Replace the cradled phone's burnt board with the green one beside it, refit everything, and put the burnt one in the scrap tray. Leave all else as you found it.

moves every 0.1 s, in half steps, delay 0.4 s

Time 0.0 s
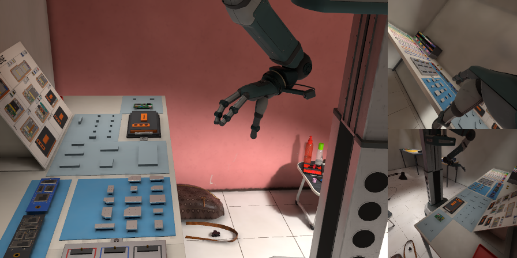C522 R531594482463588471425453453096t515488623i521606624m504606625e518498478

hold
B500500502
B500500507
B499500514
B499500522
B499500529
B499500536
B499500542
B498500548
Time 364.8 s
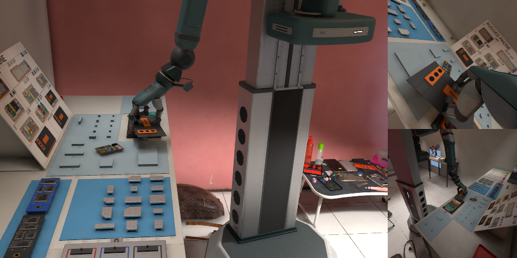C522 R466620550496600504406498467008t518530607i518562608m507545563e518483570

R490522553500510500500
R496522527
R499514512501502502500
hold
hold
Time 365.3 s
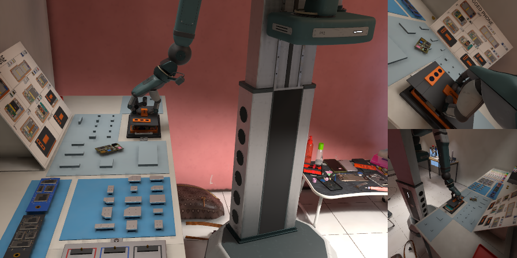C522 R462622574498600505401499484008t518530607i518562608m507545563e515486582

hold
hold
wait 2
R500502500501498497500
R500504500502498495500
R500506500503498492500
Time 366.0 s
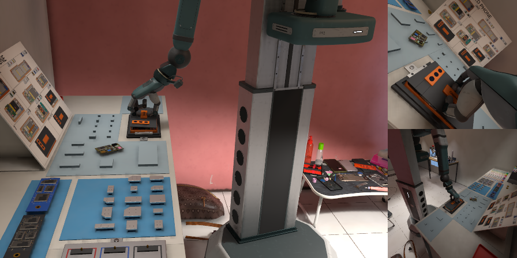C522 R462625576497600505401498485008t518530607i518562608m507545563e515488583

R500508500
R498508501501500497500
R500508500
hold
R500502500
hold
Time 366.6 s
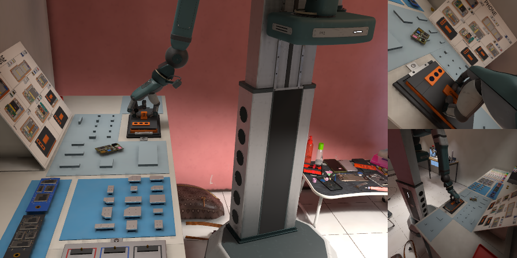C522 R462627576501600507401503484008t518530607i518562608m507545563e514489583

hold
R500502500t501519489i504482490
R500504500t500507497i501493497
R500510500t500499500i500501500
R500520500t500497500i500503500
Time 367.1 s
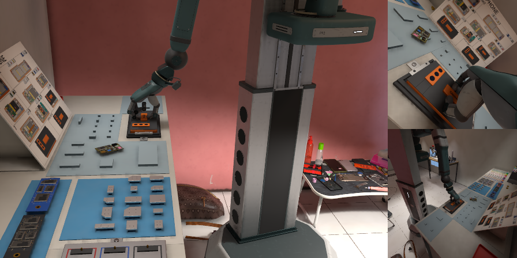C522 R462628576502600507401503484008t519530607i518562608m507545563e514490583

R500526500t500494501i499505500
R502530499t499493501i499508502m500499505
R503534501t498493502i498510503m500500506
R503534501t498493502i498511504m500500506
R504532500i498513505m500500506
Rt498494503i497514506m500499505
